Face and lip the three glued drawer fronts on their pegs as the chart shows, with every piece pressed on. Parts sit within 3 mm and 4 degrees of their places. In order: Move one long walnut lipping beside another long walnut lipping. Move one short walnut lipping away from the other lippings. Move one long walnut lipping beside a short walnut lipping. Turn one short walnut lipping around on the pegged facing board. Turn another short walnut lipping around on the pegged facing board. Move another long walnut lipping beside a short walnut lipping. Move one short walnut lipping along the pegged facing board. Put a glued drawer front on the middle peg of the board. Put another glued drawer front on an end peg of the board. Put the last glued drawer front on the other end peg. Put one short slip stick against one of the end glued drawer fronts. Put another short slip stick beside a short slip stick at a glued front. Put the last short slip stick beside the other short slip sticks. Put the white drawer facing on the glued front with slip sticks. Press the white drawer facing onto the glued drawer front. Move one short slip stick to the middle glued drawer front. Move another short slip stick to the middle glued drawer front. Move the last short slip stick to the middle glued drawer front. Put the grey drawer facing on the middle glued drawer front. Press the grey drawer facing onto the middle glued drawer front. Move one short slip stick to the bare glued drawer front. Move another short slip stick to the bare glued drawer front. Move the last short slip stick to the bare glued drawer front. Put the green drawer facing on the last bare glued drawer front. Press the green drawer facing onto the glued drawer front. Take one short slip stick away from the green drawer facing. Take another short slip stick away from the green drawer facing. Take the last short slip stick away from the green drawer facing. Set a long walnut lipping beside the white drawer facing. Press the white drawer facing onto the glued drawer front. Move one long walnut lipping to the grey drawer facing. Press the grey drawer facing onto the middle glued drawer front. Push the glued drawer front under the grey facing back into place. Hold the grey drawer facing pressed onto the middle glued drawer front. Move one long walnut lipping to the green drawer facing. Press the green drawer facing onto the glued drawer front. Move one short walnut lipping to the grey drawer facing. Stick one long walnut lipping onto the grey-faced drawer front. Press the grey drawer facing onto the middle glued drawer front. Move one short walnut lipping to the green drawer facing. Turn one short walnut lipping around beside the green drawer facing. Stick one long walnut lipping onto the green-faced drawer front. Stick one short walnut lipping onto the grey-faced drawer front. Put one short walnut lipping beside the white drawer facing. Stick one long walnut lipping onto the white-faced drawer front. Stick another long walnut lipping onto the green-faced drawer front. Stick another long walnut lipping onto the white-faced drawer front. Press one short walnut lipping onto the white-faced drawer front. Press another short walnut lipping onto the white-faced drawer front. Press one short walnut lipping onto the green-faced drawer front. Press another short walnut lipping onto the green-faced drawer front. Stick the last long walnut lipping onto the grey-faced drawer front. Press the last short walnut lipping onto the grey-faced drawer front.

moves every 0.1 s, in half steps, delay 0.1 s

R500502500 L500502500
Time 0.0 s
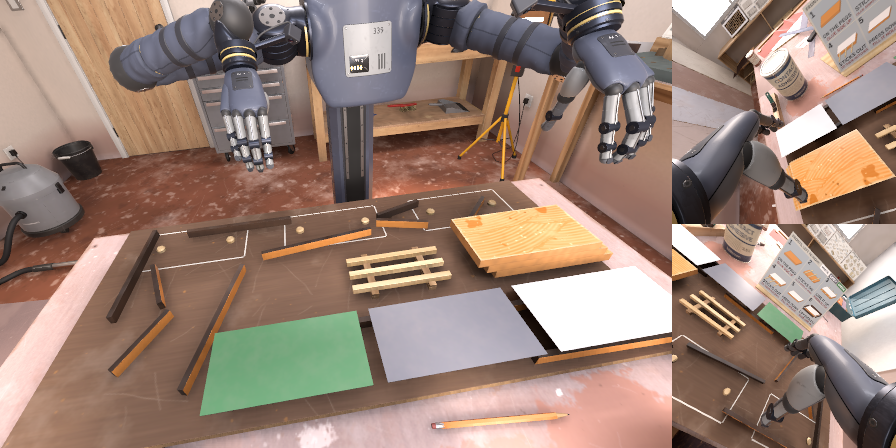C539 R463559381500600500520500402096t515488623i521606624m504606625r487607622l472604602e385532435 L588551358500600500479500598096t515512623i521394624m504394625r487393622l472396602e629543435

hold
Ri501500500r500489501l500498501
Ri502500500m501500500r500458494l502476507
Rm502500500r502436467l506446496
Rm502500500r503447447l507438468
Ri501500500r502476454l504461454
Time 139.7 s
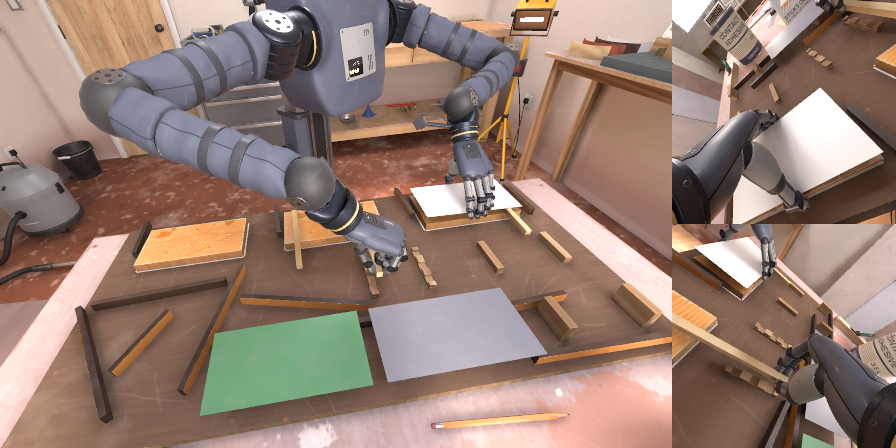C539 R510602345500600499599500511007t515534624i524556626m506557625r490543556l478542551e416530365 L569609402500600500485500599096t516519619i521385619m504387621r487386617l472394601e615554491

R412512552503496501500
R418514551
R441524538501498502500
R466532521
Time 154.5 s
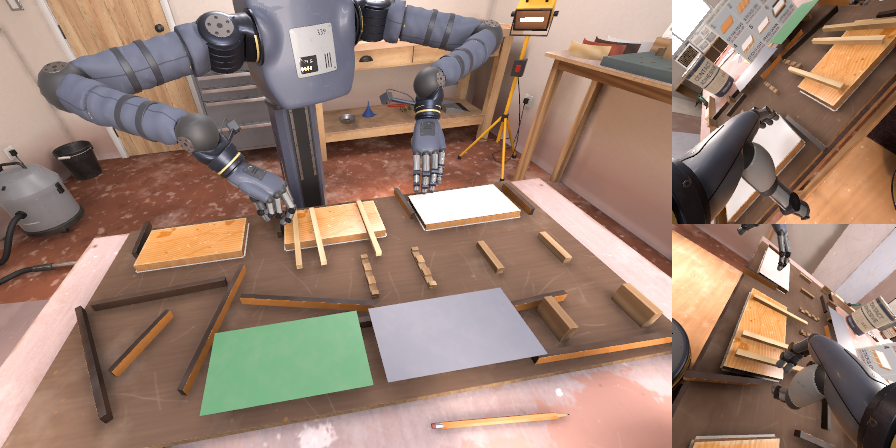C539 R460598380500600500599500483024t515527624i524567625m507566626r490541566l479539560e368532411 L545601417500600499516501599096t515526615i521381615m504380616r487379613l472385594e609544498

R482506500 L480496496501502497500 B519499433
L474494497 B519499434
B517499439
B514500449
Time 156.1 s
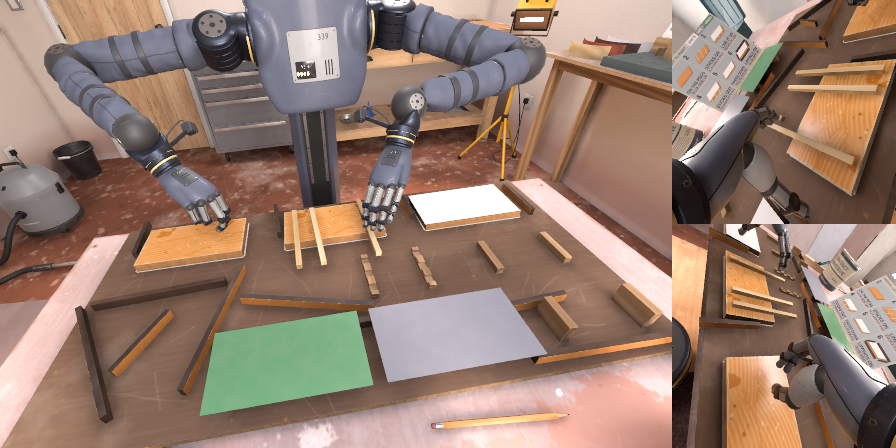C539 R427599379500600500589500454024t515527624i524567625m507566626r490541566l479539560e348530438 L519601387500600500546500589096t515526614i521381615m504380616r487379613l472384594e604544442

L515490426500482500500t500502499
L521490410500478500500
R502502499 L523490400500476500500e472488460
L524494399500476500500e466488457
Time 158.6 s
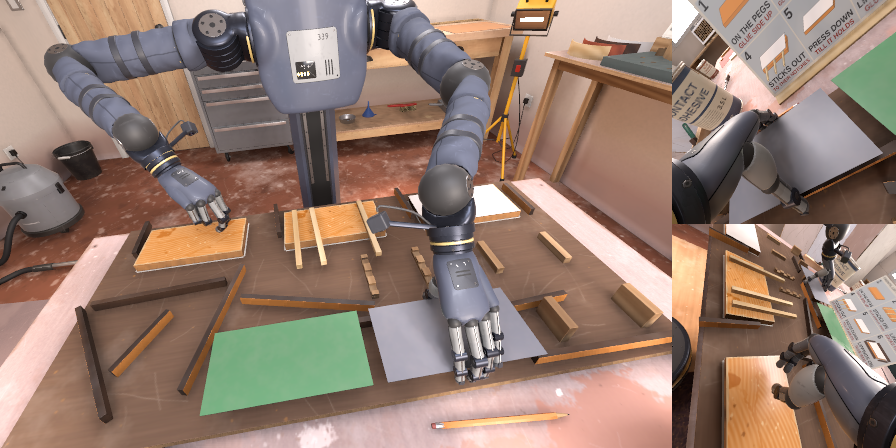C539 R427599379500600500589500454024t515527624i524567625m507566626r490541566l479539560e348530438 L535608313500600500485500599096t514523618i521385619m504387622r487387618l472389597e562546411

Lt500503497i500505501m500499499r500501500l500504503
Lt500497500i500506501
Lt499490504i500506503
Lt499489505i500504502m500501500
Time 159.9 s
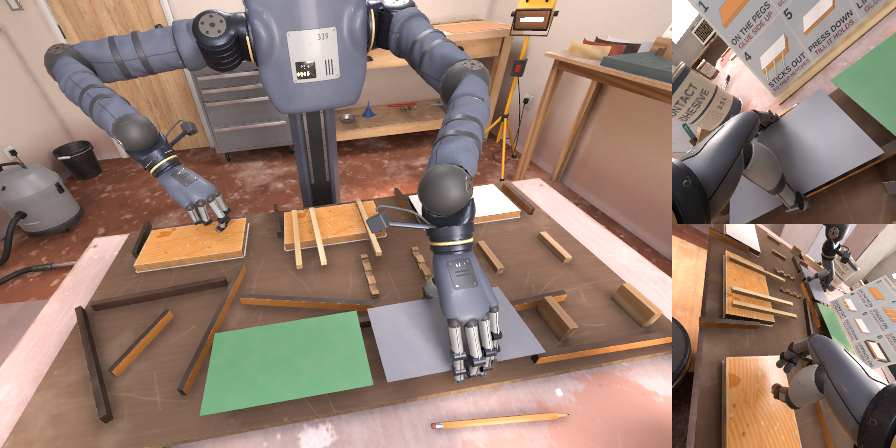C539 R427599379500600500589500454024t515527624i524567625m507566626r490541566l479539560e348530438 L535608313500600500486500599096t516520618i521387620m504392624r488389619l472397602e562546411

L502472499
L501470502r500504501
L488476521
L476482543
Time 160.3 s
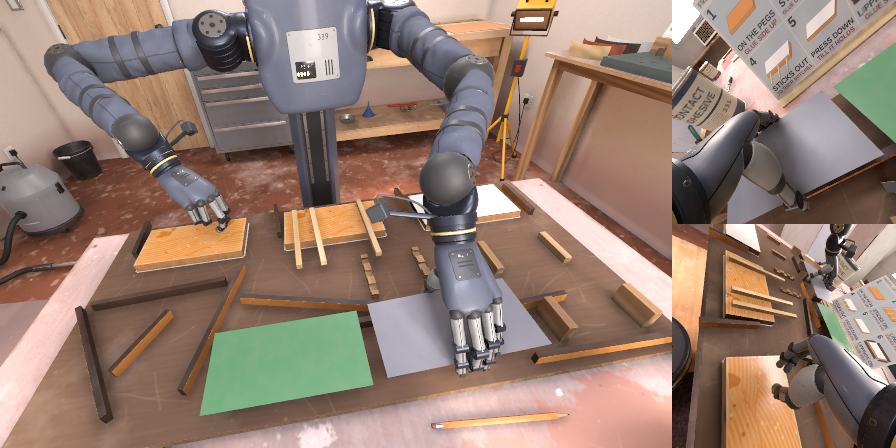C539 R427599378500600500589500454024t515527624i524567625m507566626r490541566l479539560e348530438 L535603313500600500486500599096t515520619i521387620m504392624r488389619l472397602e564544411

L464486564e550488520
L453488581e548488521
L447492588e538496519
L446494591e530498516
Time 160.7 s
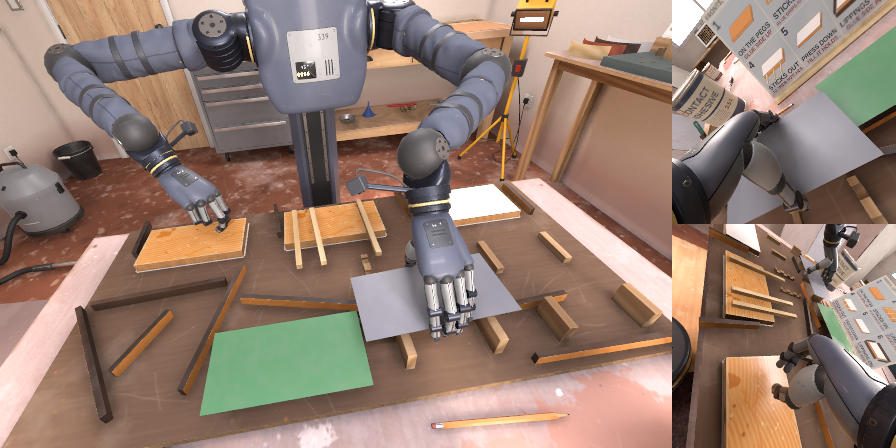C539 R427599378500600500589500454024t515527624i524567625m507566626r490541566l479539560e348530438 L527599326500600499486501599096t515520619i521387620m504392624r488389619l472397602e573542414

L446498591e521500512
L446500591e512502507
L446504591e504506505
L446506591e498506501
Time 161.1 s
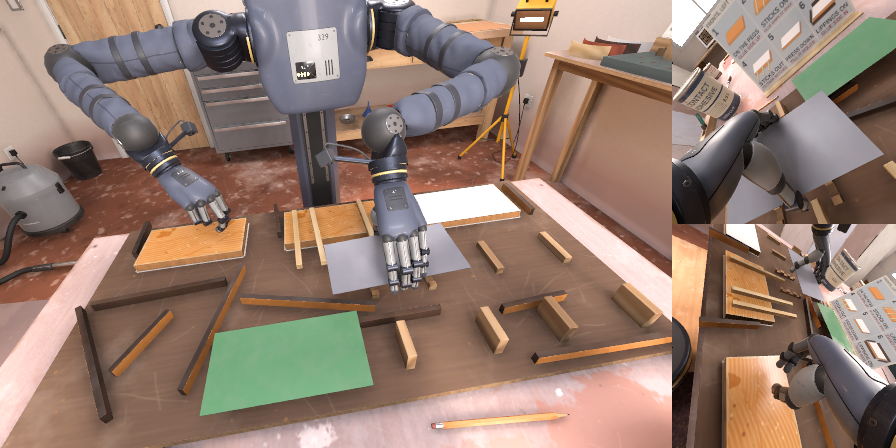C539 R427599379500600500589500454024t515527624i524567625m507566626r490541566l479539560e348530438 L515597346500600499485501599096t515520619i521387620m504392624r488389619l472397602e578543417

L446510591e493512499
L446512591t498495501i499509504m501501500e484514494
L446514591e476516492
L445516589e471520490
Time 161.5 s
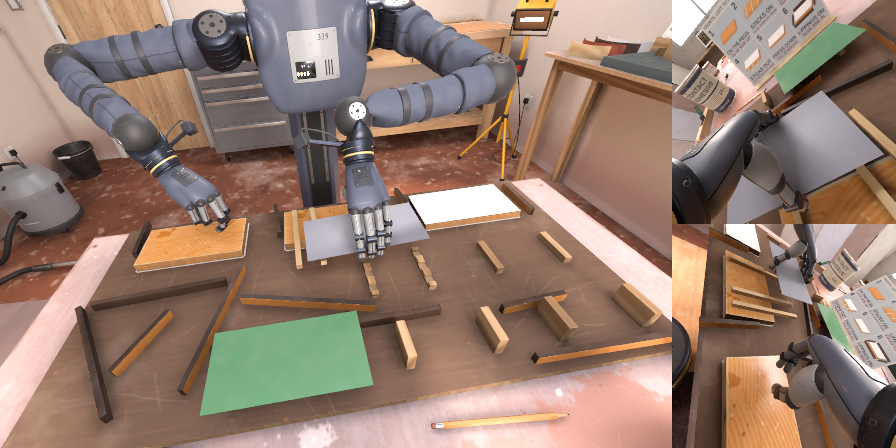C539 R427599379500600500589500454024t515527624i524567625m507566626r490541566l479539560e348530438 L503598365500600499485501599096t515520619i521387620m504392624r488389619l472397602e577546417

L447520588e463524489
L451520582e462526490
L462520563e465522492
L475516544e473516495
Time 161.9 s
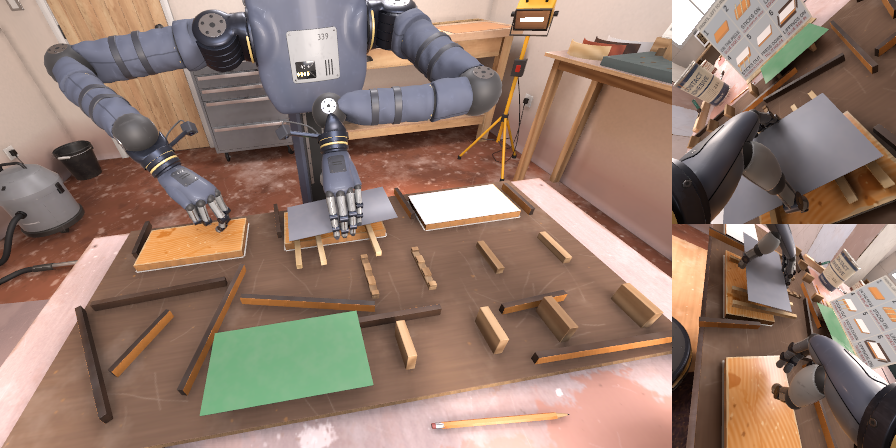C539 R427599379500600500589500454024t515527624i524567625m507566626r490541566l479539560e348530438 L492602384500600499485501599096t515520618i521387621m505392624r488390619l472397602e569552415

L487512524e485508496
L495506509
hold
Li500509503
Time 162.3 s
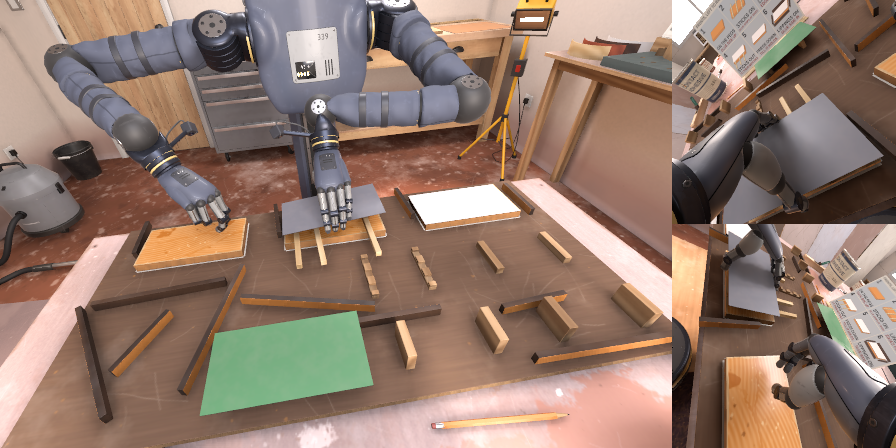C539 R427599379500600500589500454024t515527624i524567625m507566626r490541566l479539560e348530438 L488604391500600500485500599096t515520618i521387621m505392624r488390619l472397602e566554415

L502502499
hold
hold
hold
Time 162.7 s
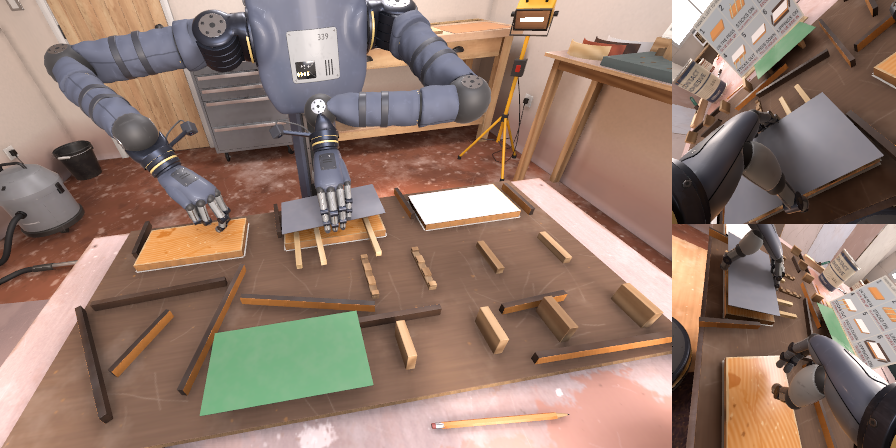C539 R427599379500600500589500454024t515527624i524567625m507566626r490541566l479539560e348530438 L488604391500600500486500599096t515520618i521387621m505392624r488390619l472397602e566554415

L502510499498500505500t498497501i500506503m499500500
L504518498497500508500t498498500i500505502m499499500
L504522500498500510500t498500500r500502501
L504522500498500510500t499500500i500505502r500501501
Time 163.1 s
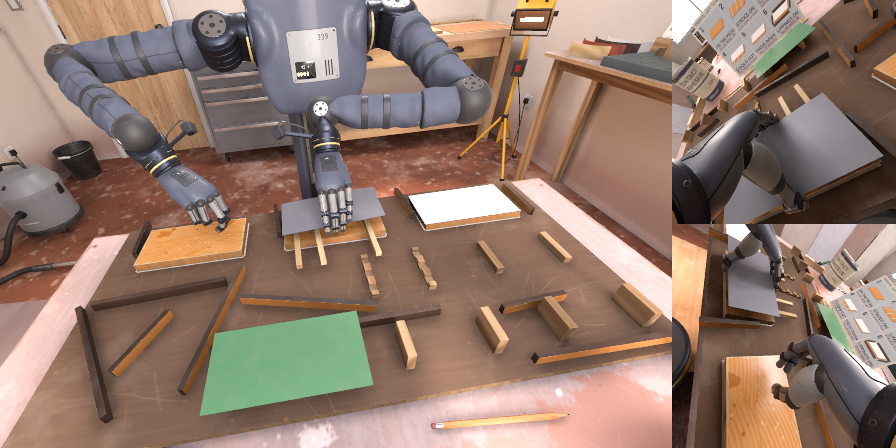C539 R426599379500600500589500454024t515527624i524567625m507566626r490541566l479539560e348530438 L488606390497600499486501599096t514521618i521386621m504392624r488390619l472397602e567556416

L502520499496502506500t500500499
L502518499i500503501
L502514499501500502500r500502501
hold
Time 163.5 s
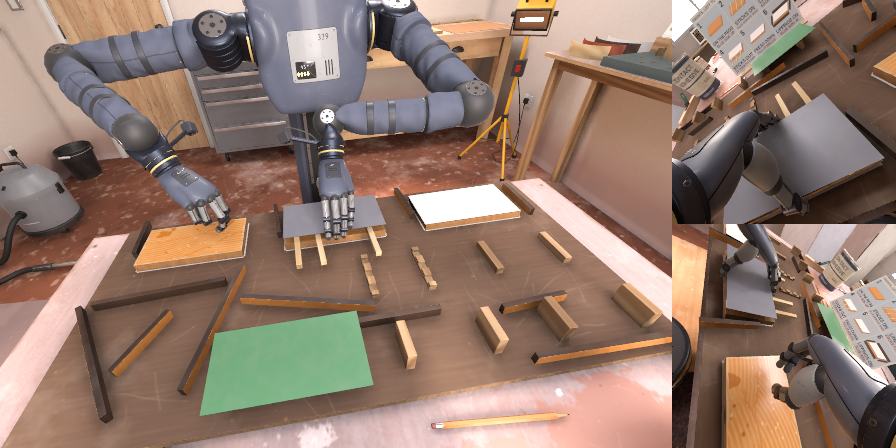C539 R427599379500600500589500454024t515527624i524567625m507566626r490541566l479539560e348530438 L488609390492600497486502599096t514522617i522388621m504391624r488389620l472397602e570558418

Lm500503500
hold
hold
R522498491500492500500 Li500501501m500501501r500501500
R548496479500482500500 L501504502t499500500i500501500m500500501r500500501
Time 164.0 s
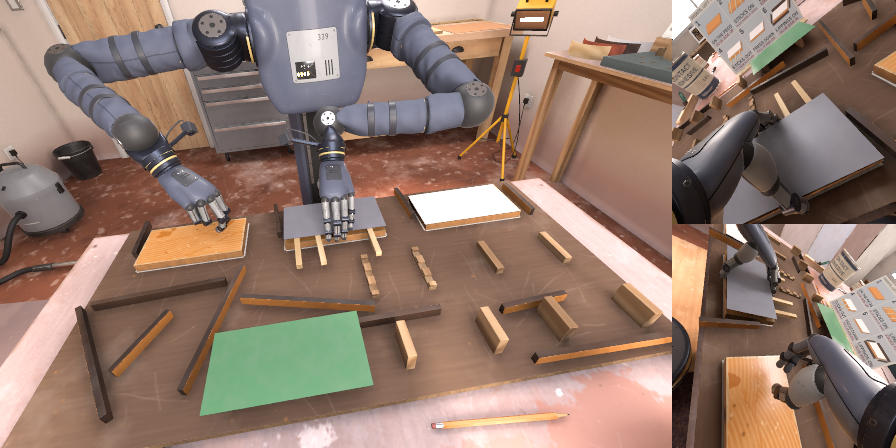C539 R427599378500600500589500454024t515527624i524567625m507566626r490541566l479539560e348530438 L488610390492600498486501599096t515522616i522387621m504390623r488389620l472397602e570559419

R570494466500474500500 L500504500501500497500t498502499i500499499m500499499r500498499l500498499
R585494461500468500500 L500504500t499503498i500498498m500498498r500497498l500497498
R593498457500466500500 L500504500502498495500t499504498i500497498m500497498r500497498l500496498
R593502457500466500500 L500504500502498495500t501503498i500497498m500497498r500498498l500497498
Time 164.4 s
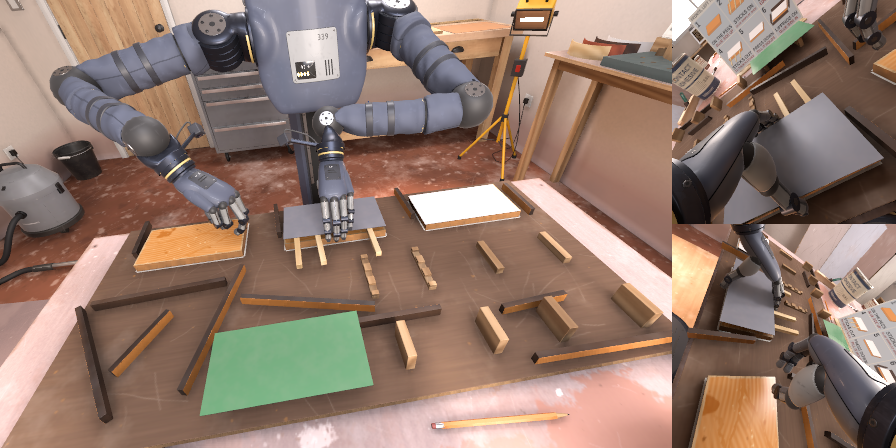C539 R443597371500600500597500474024t515527624i524567625m507566626r490541566l479539560e358544420 L488610390494600498486501599096t513524615i522385619m504387622r487387619l472395601e568559418

R593506457498464501500 L500502500502500495500t501500500r500498499l500498498
R595508458498464501500 L500502500502500495500t501498502i500497498m500495497r500495496l500494495
R593514459500466500500e592524424 L500504500502500495500t502498501l499492494
R585520461500468500500 L500504500502500495500l500495496
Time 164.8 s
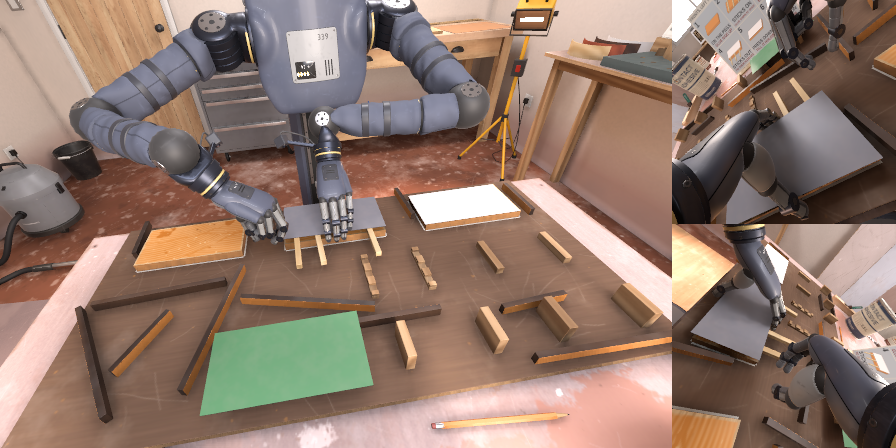C539 R463598362500600500600500501024t515527624i524567625m507566626r490541566l479539560e378553402 L488610390498600499485500599096t514525616i522382617m504383619r487383616l472390597e566558417

R559528471498478501500 Lt501500500i499500500l500497498
R533532486497488499500 Ll500498499
R513524494
hold
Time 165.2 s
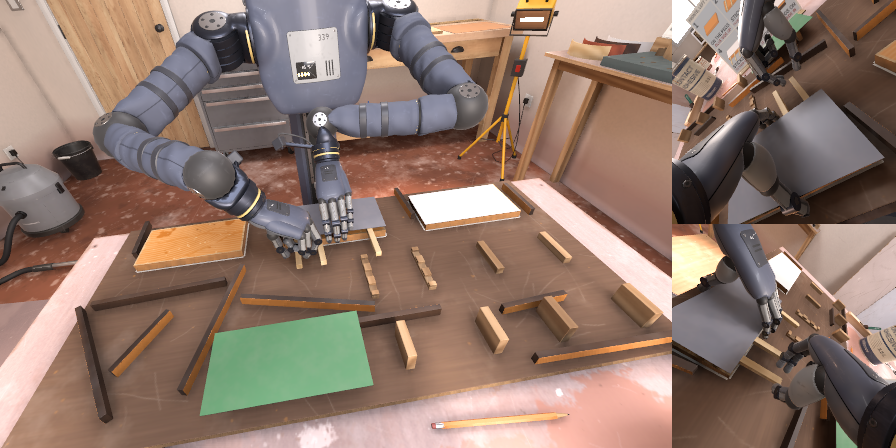C539 R474603357500600500599500515024t515527624i524567625m507566626r490541566l479539560e388556397 L488611390500600500485500599096t515524616i521381617m503381618r487380614l472384594e565558416

R500504500500500500500
hold
hold
R500506500 Lt500499501i500506503m501506503r500505503l500504503
R500512500 Lt500489507i500511507m501512507r500511507l500510507
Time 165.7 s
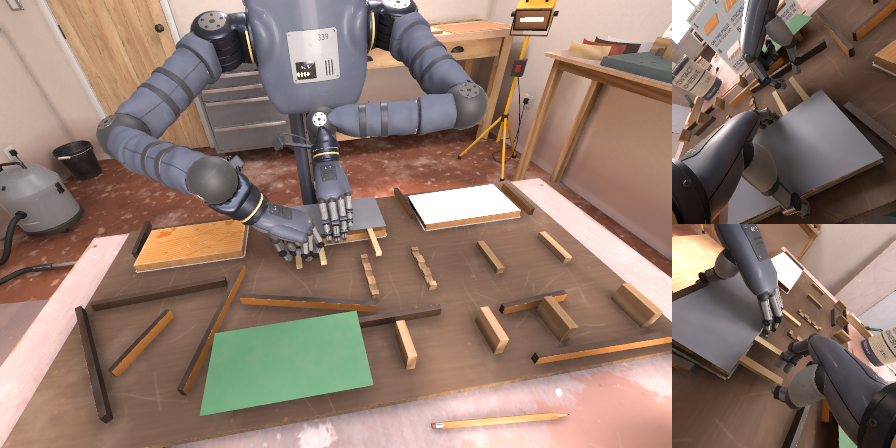C539 R474604356500600500599500516024t515527624i524567625m507566626r490541566l479539560e388557396 L488611390500600500486500599096t515524616i521382617m503381618r487380614l472385594e566558416

R500514500 Lt500495502i500503501m500502500r500507504l500505504
R501514502 Li500501500m500499499r500504502l499501501
R500512500 Li500501499m500497497
R500512500 Lt500497501r501500500
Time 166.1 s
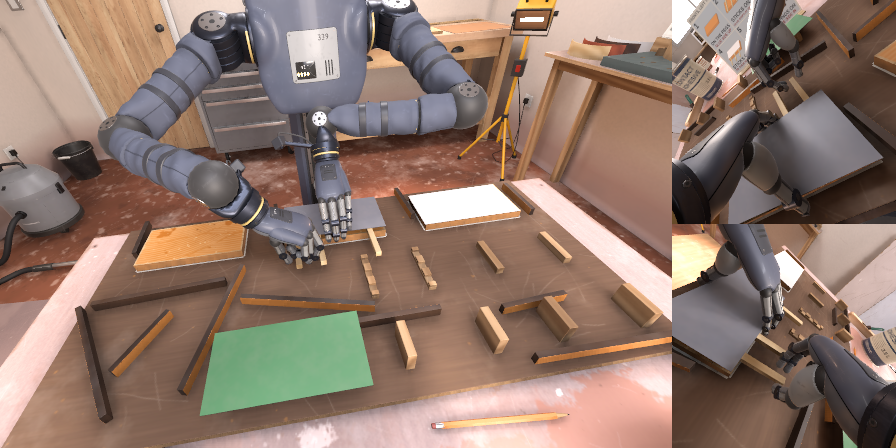C539 R474607357500600500599500516024t515527624i524567625m507566626r490541566l479539560e388558397 L488610391500600500486500599096t515523617i521385619m504386620r487387618l472393601e566558416

Li500502501
Lt499499501r500501500
L500496500m500501501l500501500
L500490500t499498501i500503502e499486494
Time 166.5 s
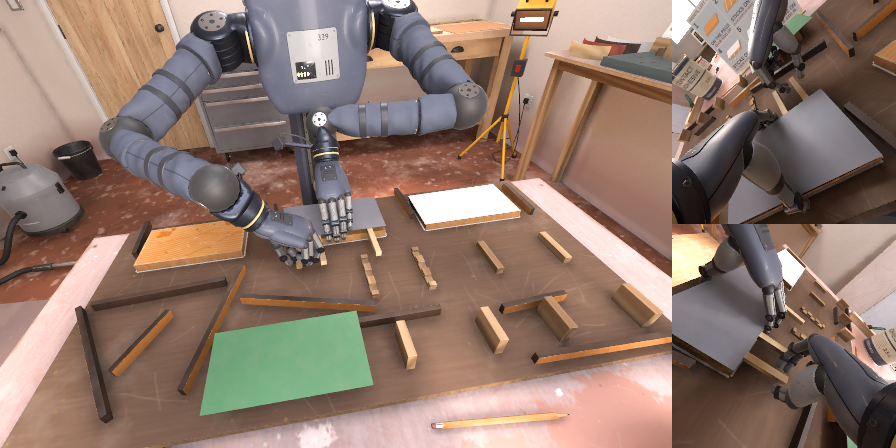C539 R474608357500600500599500516024t515527624i524567625m507566626r490541566l479539560e388558397 L488611390500600500485500599096t515521618i521385619m504384620r488387618l472392600e566558416

L500490500t500497501i500503502m500502501r499500500l500501501
hold
Li500504501
Lt500499500r501500500
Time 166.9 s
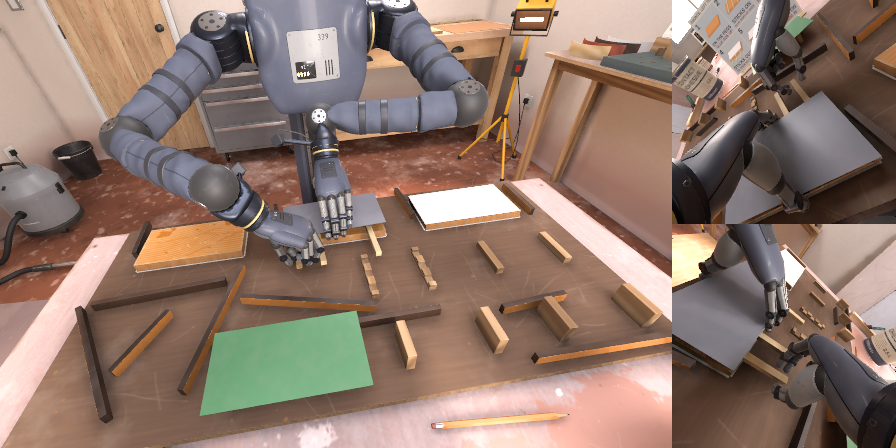C539 R474608357500600500599500516024t515527624i524567625m507566626r490541566l479539560e388558397 L488609391500600500485500599096t515520618i521385619m504386621r487387618l472392600e565557416

hold
hold
Rt500503500i500496500m500495500
Rt500504500m500494500
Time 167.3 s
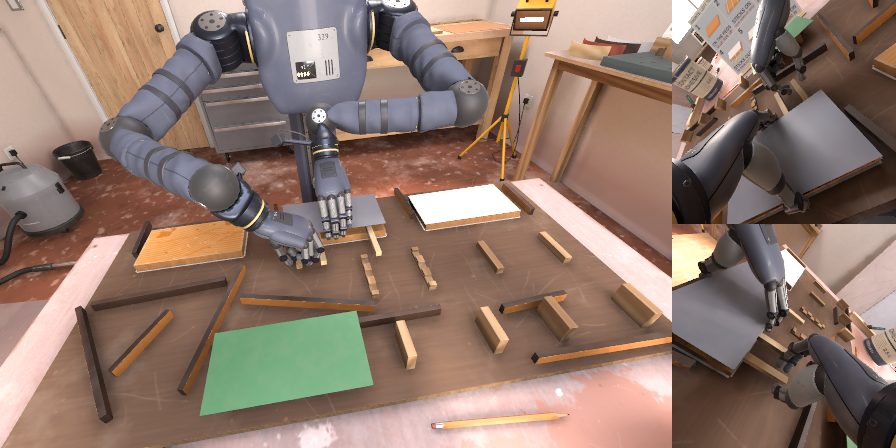C539 R474608357500600500599500516024t515527624i524567625m507566626r490541566l479539560e388558397 L488609391500600500486500599096t515520618i521386619m504386621r488387618l472393601e565557416

Rt500504500i500495500
Rt500504500i500495500m500494499
Rt500503500i500495500
Rt500503500i500495500m500496500
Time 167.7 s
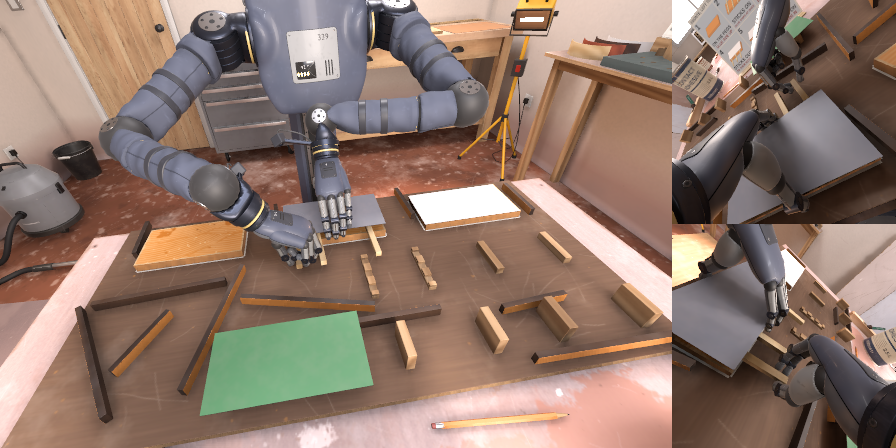C539 R474608357500600500599500516014t515532624i524561625m507560625r490541566l479539560e388558397 L488609391500600500486500599096t515520618i521386619m504386621r488387618l472393601e565557416

Rt500499500i499500500m499500500
Rt501510497i499496498m499496498r500500499l500500499
Rt502520492i498492496m499491495r500500497l501500497
Rt503527489i498488495m499487494
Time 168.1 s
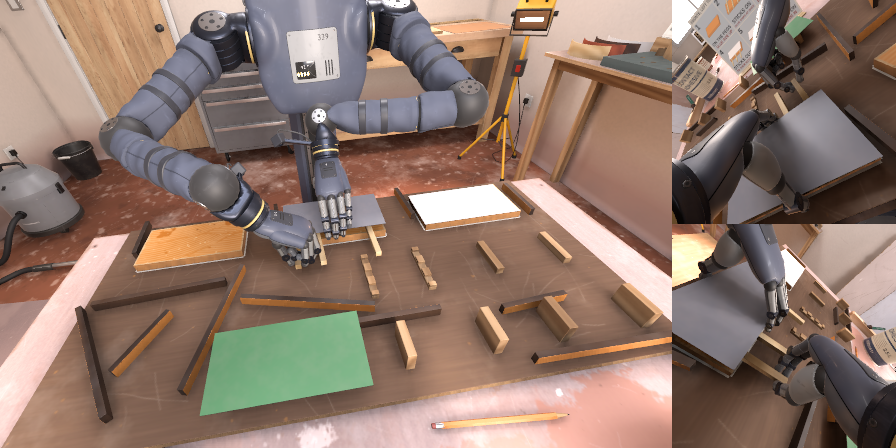C539 R474608357500600500599500516010t515533624i523558625m506557625r490541566l479539560e388558397 L488609391500600500486500599096t515520618i521386619m504386621r488387618l472393601e565557416

Rr500500497
Ri498488495r500500497l501500497
Rm500488493
Rr499500497
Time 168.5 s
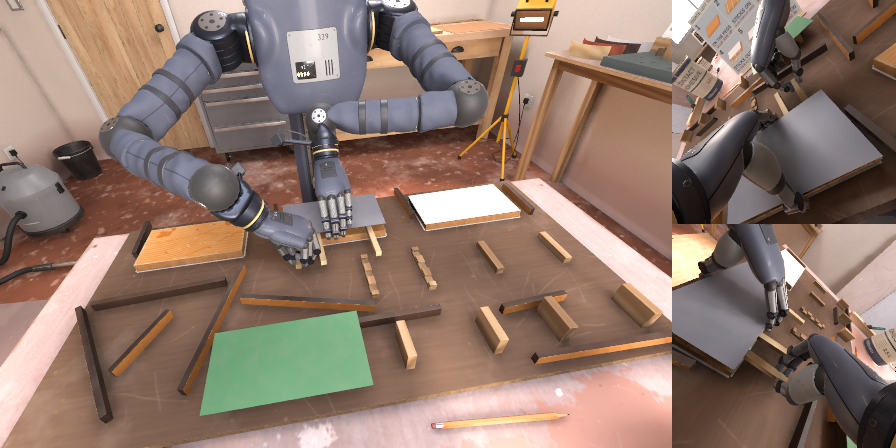C539 R474608357500600500599500516007t515536623i523557624m505556625r491541562l479539556e388558397 L488609391500600500486500599096t515520618i521386619m504386621r488387618l472393601e565557416

R501502497r499500497l500500498
R503498488
R506494475
R509496451t502524490m500488494r500501498l500501498
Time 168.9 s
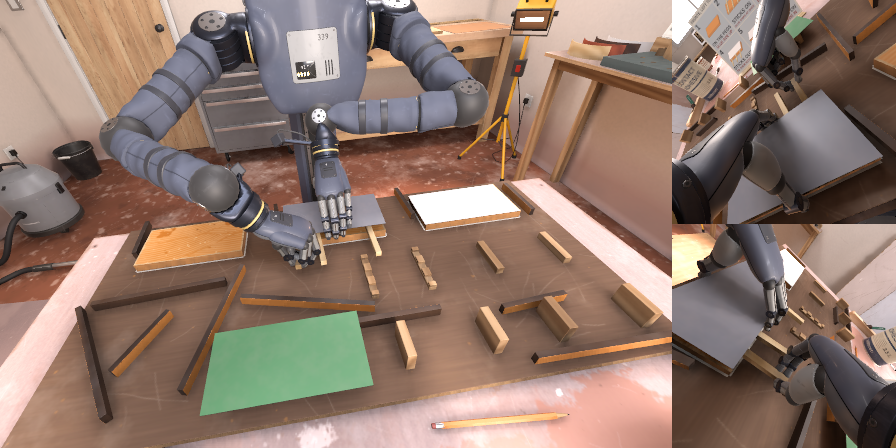C539 R474607355500600500599500516007t515536623i523557624m505556624r490540559l479539553e390558396 L488609391500600500486500599096t515520618i521386619m504386621r488387618l472393601e565557416

R513500427
R516502414 L502502499
R515500412500498500500
R512496416r500501499l500501499
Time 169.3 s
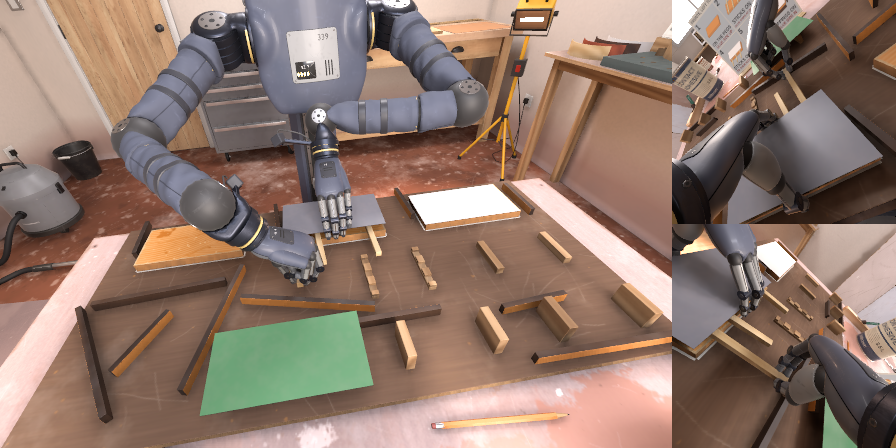C539 R477607341500600500599500516007t515535623i523557624m506556624r490541557l479540552e400557391 L488609391500600500485500599096t515520618i521386619m504386621r488387618l472393601e565557416

R504492427
R464486458e510472488
R419484488498502501500r500502499l500501500
R393484503
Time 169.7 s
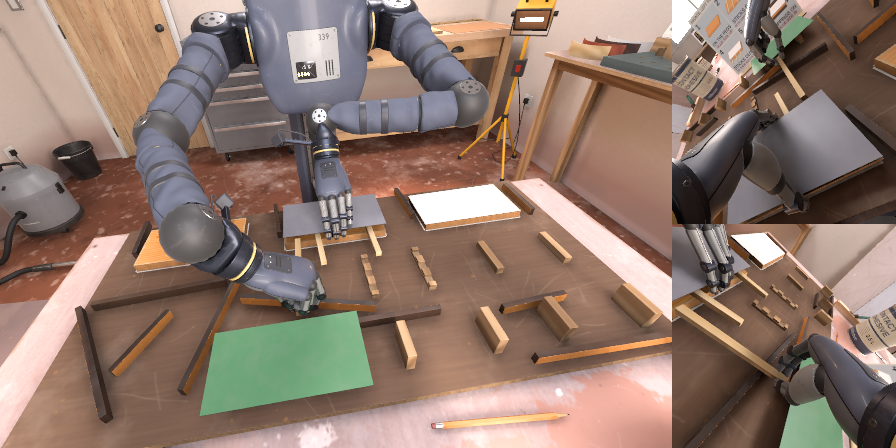C539 R476605327500600501599500517007t515536623i523557624m506556624r490542556l478541551e412553386 L488609390500600500485500599096t515520618i521386619m504386621r488387618l472393601e565557416

R389486510
R393488512
R394494516
R394496520e427486533
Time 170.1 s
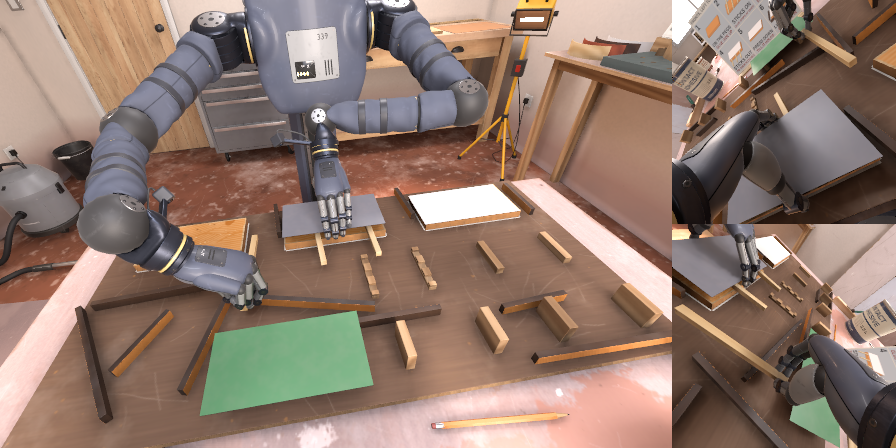C539 R452601328500600500599500516007t515536623i523557624m506556624r490543555l478542551e395552391 L488609391500600500486500599096t515520618i521386619m504386621r488387618l472393601e565557416

R392500524502502499500
R393502528
R397506530
R398508532501500502500
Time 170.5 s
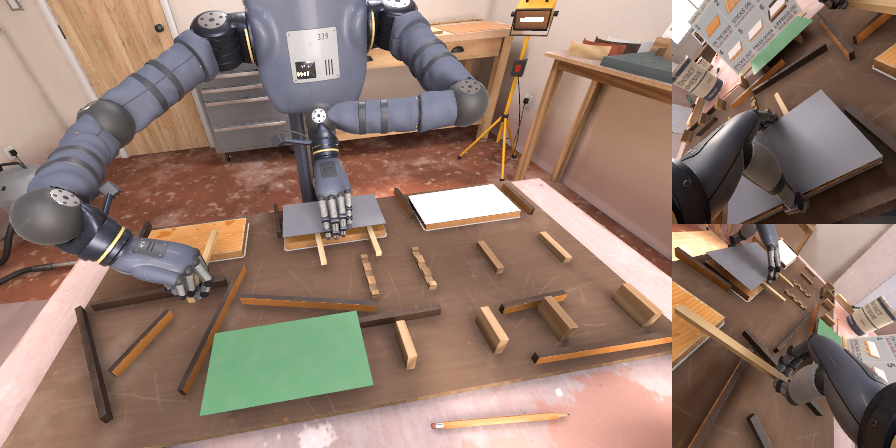C539 R425601334501600500599499515007t515536623i523557624m506556624r490543555l478542551e376550402 L488609391500600500486500599096t515520618i521386619m504386621r488387618l472393601e566557416

R398512537
R400514537t501524490
R407518537500502500500e456484542
R434526528e468486531
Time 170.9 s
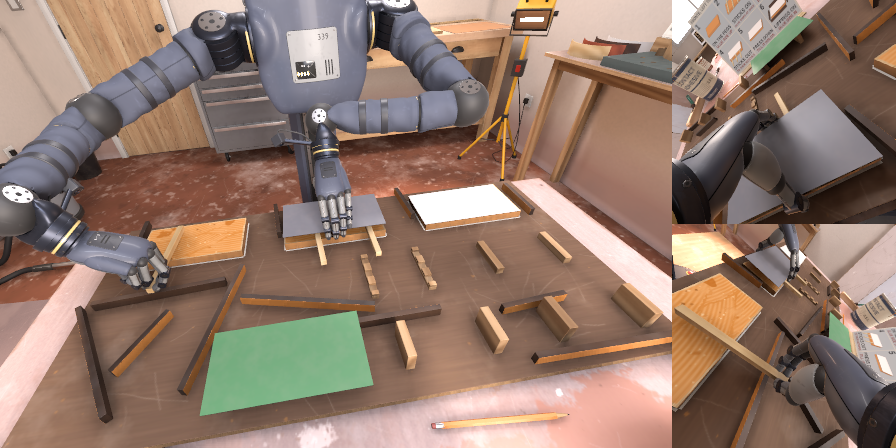C539 R406603341500600500599500515007t515536623i523557624m506556624r490543555l478542551e368549410 L488609391500600500486500599096t515520618i521386619m504386621r488387618l472393601e566557416

R461532517e487500515
R485524505e498504501
R498512501
R502502499501500502500
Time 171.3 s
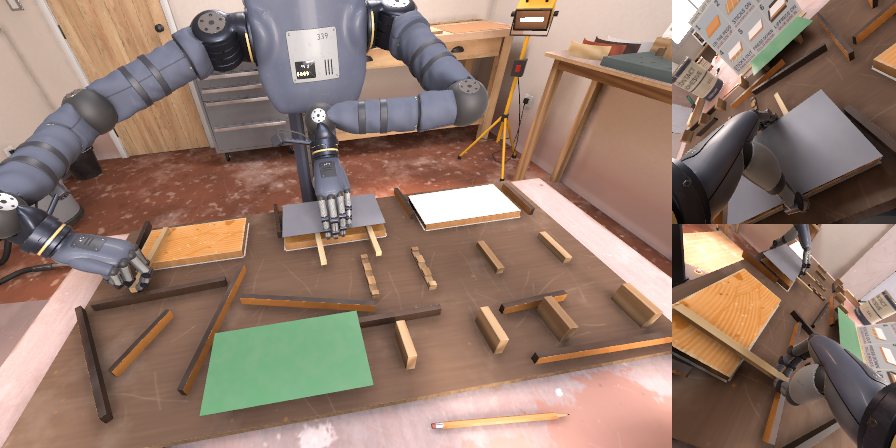C539 R395608345500600500599500514007t515536623i523557624m506556625r490543555l478542551e364548414 L488609391500600500485500599096t515520618i521386619m504386621r488387618l472393601e566557416

hold
hold
hold
hold
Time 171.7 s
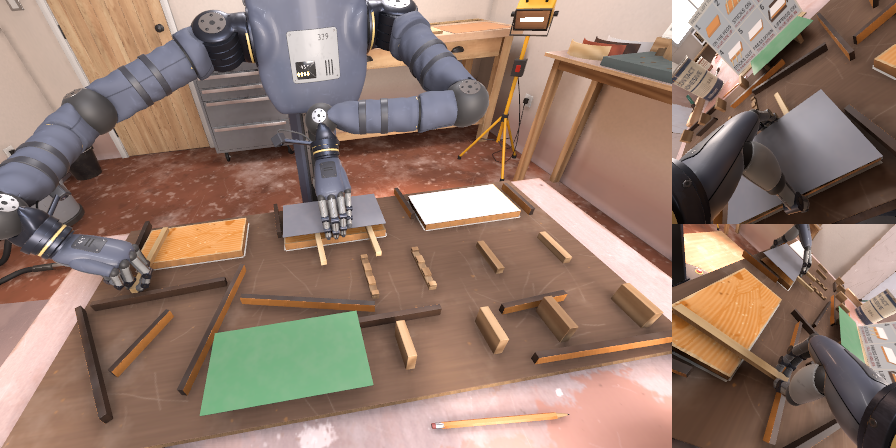C539 R395608345500600500599500514007t515536623i523557624m506556625r490543555l478542551e364548414 L488609391500600500486500599096t515520618i521386619m504386621r488387618l472393601e566557416

Rt500512496i499494498m500494497 L502502499498498501500
R503500501t501500500i500499500m500499500
Rt500499500i500502500m500501500 L501502502498498501500
R502498499t500498500i500503500m500503500
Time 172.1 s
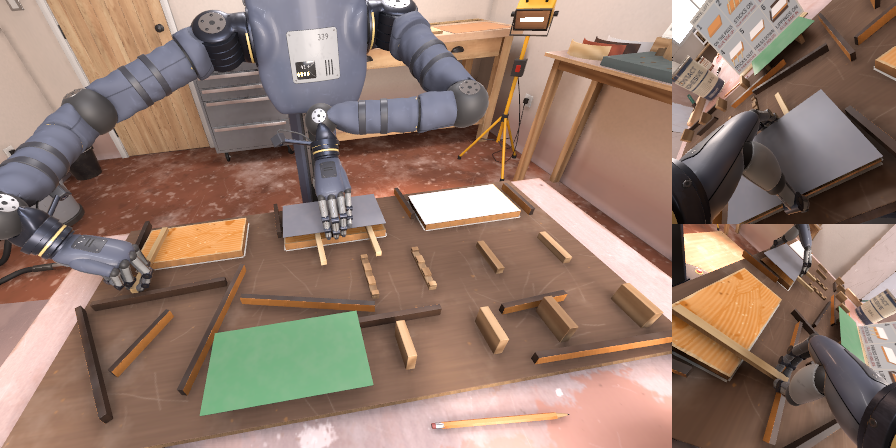C539 R395608345500600500599500514008t515535624i523558625m507557625r490543555l478542551e364548414 L488609390500600499485501599096t515520618i521386619m504386621r488387618l472393601e565557416

R509482500t500497500i500504500m500504500
R521464503t500495500i500506500m500508500r500499502l500499501
R548460508500498500500t500495500r500496504l501498505 L502502499
R574468511r500499505l500499503
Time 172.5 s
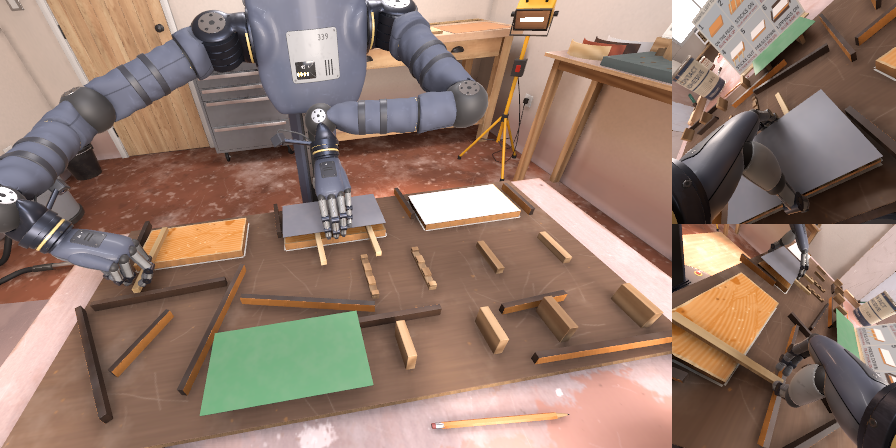C539 R397604345500600500599500514016t515531624i523562625m506562625r490543556l478542551e363546414 L488609391499600499484501599096t515520618i521386619m504386621r488387618l472393601e565557416

R593480513i501502500r500499503l501498505
R600490514i501501501r500500506l501499504
R603496514500498500500l501499504
R603498514r500499505l500500502e522506476
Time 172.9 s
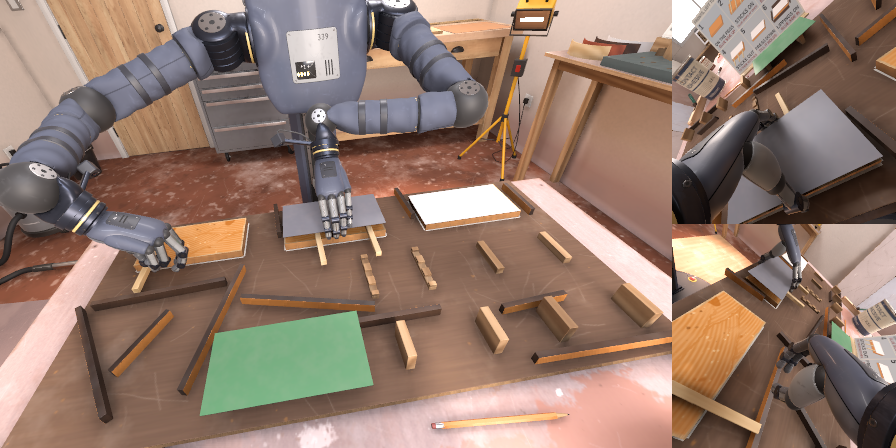C539 R416599348499600500599501515024t515528624i524566625m506566625r490541561l479539557e364547413 L488609390499600499484501599096t515520618i521386619m504386621r488387618l472393601e565557416

R603498514t500500501l500500502
R603498514499498498500l500500501
R603500514
R600500514500498500500
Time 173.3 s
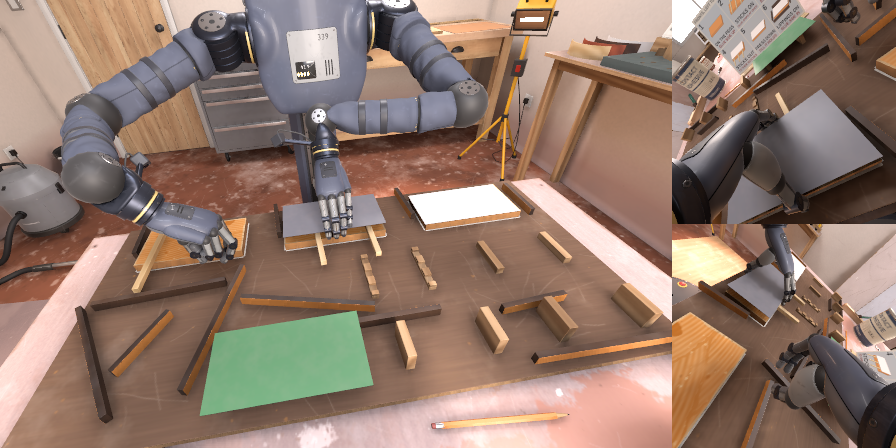C539 R438598351500600500599500517024t515527624i524566626m506566625r490540566l479539559e370550408 L488609390499600499484501599096t515520618i521386619m504386621r488387618l472393601e565557416

R600502514
R603504514500498500500e550508465
R603508514e554508465
R601512515499498498500e558514468
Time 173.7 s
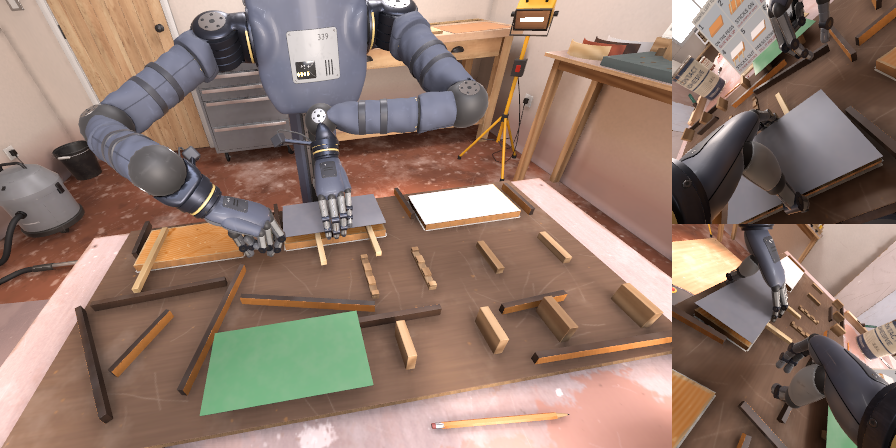C539 R460598354499600500598501518024t515528625i524566626m506566625r490540566l479539559e380553400 L488609390499600499484501599096t515520618i521386619m504386621r488387618l472393601e565557416

R598514514e560514468
R591516513500498500500
R566524508
R536530505
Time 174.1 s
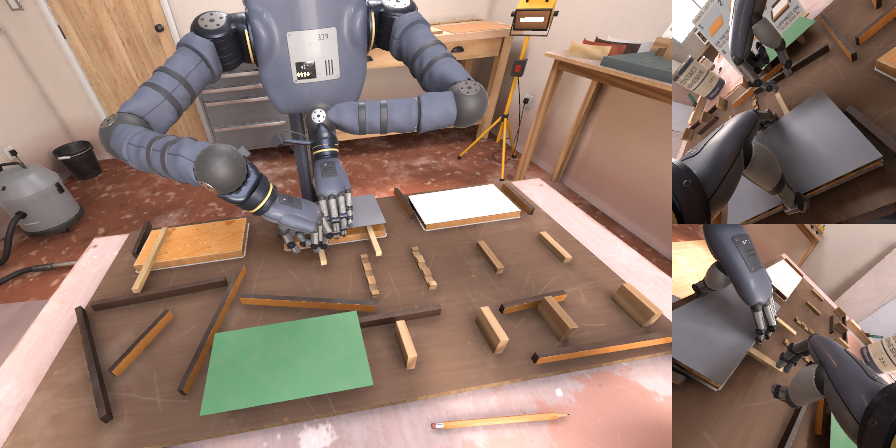C539 R481600358500600500598500519024t515528625i524566626m506566625r490540566l479539559e393556393 L488609390499600499484501599096t515520618i521386619m504386621r488387618l472393601e565557416

R515522504
R504512500
hold
hold
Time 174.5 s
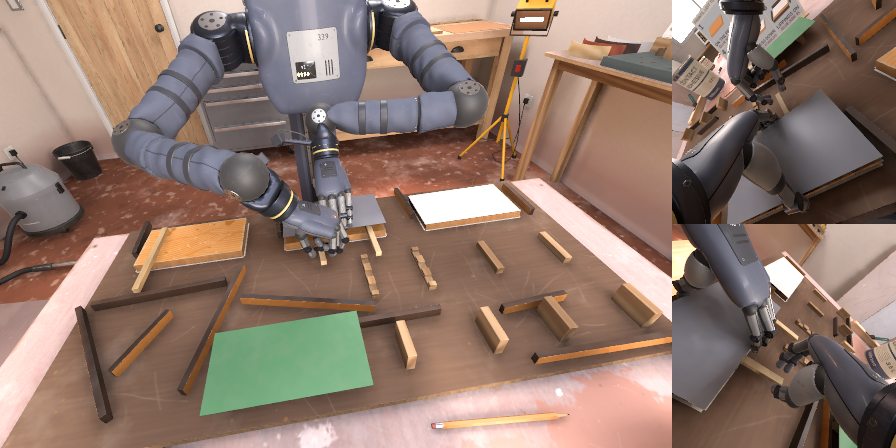C539 R486605358500600500598500520024t515528625i524566626m506566625r490540566l479539559e397558393 L488609390499600499484501599096t515520618i521386619m504386621r488387618l472393601e565557416

hold
R501514502t500506500i500494500m500495500
R499526503499500498500
R500520500t500506500i500494500
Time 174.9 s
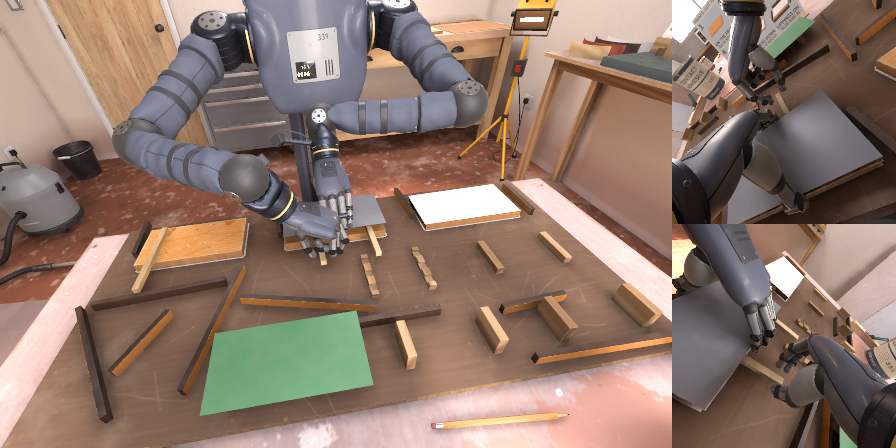C539 R486606358500600500598500520022t515528625i524565626m506566625r490540566l479539559e397559393 L488609390499600499484501599096t515520618i521386619m504386621r488387618l472393601e565557416

R500508500t500506500i500494500m500495500
Rm500495500
Rt500501499i499498499
Rt501507497i499496498m500499499r500500499
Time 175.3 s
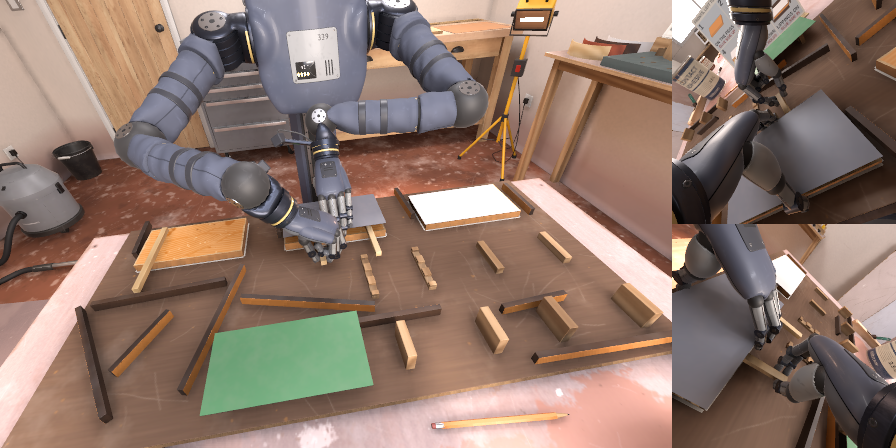C539 R486608359500600500598500520010t515534625i525558626m506559625r490540566l479539559e397560394 L488609390499600499484501599096t515520618i521386619m504386621r488387618l472393601e565557416

R501502497t502517494i498492497m499496497r500500497l500500498
R503498488t502522492i498490497m499493496l501500497
R507494474t503525490i497487495m499490495r500500497
R511496450m500489495r500500497l501501497
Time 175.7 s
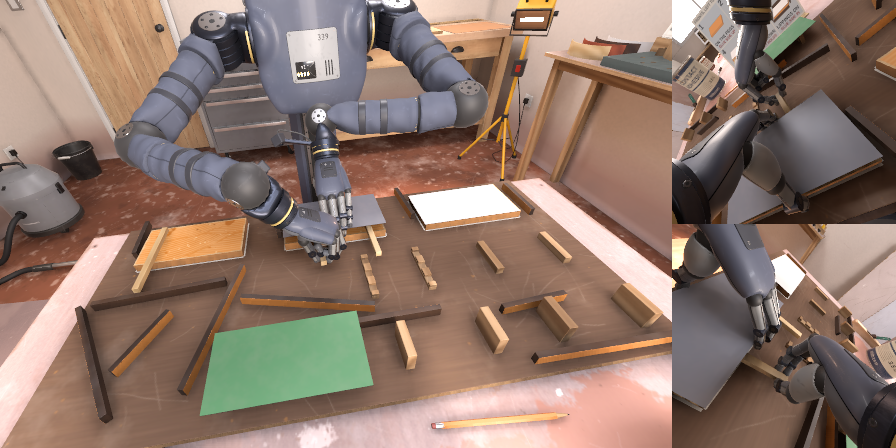C539 R486608358500600500598500520007t515536624i524558626m506559625r490540564l479539558e398560393 L488609390499600499484501599096t515520618i521386619m504386621r488387618l472393601e565557416

R514500429r500500497
R517500416t503522491m500490495r500500497l500500498
R518500413i498488495r500500497l500500498
R519496415t503521492m499491496l500500498
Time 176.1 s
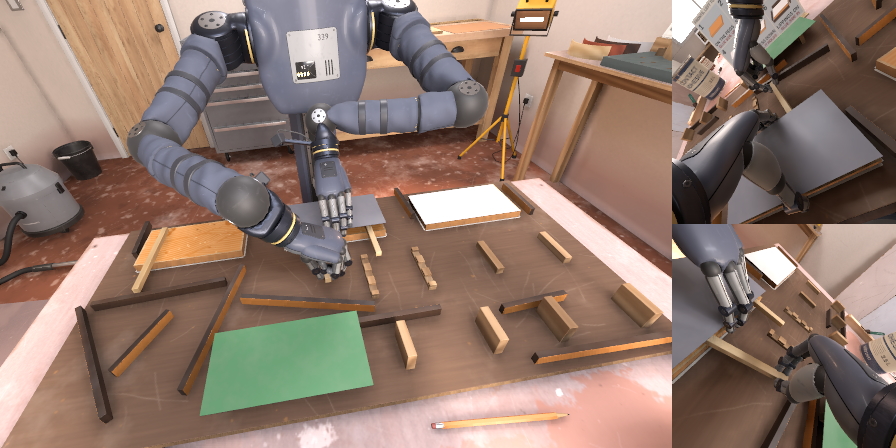C539 R489607343500600500598499520007t515537624i523557625m507559625r491540561l479540555e409558389 L488609390499600499484501599096t515520618i521386619m504386621r488387618l472393601e565557416

R508492425498502501500i498489496r500501497l500501498
R466486448t503520492l500501498
R422482471498502501500m499492496e456478497
R394484487r499501499l500501499
